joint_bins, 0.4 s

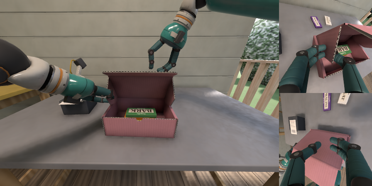R joints 79 42 -42 80 -96 84 -47, 579 -66 221, 16 44 -88, 14 -90 -42, 22, tips 0 -20 145, 12 19 147, -12 19 146. L joints 35 48 -32 124 -148 58 -41, 508 113 125, 70 -45 -56, -36 -90 27, 0, tips 0 9 145, 12 -6 145, -12 -8 146. Torso joints 475. Base. Head 0 22. Camera 200 0 266, 93 0 -37, 0 -100 0

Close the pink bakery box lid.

134 101 114 122 113 116 147 46 128 128 128 128 128 128 128 128 128 128 128 128 128 128 128 128 0 128 128 128 128 128 128 128 128 128 128 128 128 128 128 128
